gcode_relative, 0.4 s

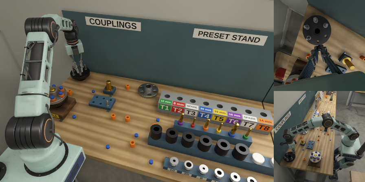R 629 216 116, -1 0 -100, 66 -75 0, 10. Base. Camera -225 -414 797, 72 21 -66, 28 -96 -1

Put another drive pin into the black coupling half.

G91 G1 X9.5 Y11.5 Z-9.2 A0.0 B0.0 C0.0 S0.0
